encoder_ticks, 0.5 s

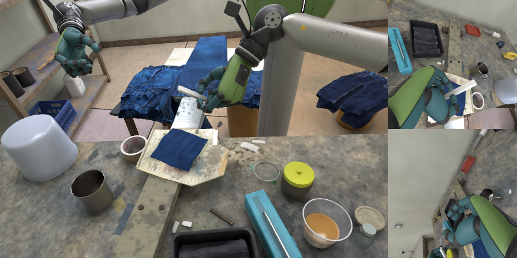R joints 58 57 -47 80 129 -49 51, 648 -252 1169, -1 100 -1, 90 0 -43, 28, tips 15 25 124, 23 68 125, 7 68 125, -10 40 66, -21 39 60. L joints 67 31 -72 113 40 -71 138, 554 -40 1055, 19 -81 -56, -79 -46 40, 2, tips 18 -34 106, 18 -57 108, 7 -45 63, -10 -43 56, -22 -42 50. Camera 928 239 1393, -57 -46 -68, -55 83 -11
2709,2697,1508,2956,3510,1490,2629,28,15,25,124,23,68,125,7,68,125,-10,40,66,-21,39,60,2813,2395,1231,3338,2498,1240,3618,2,18,-34,106,18,-57,108,7,-45,63,-10,-43,56,-22,-42,50

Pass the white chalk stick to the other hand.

2739,2659,1446,3036,3425,1591,2738,28,15,25,124,23,68,125,6,68,125,-10,40,66,-21,39,60,2730,2356,1324,3188,2506,1633,3590,0,18,-42,102,20,-47,102,7,-45,63,-10,-43,56,-22,-42,51
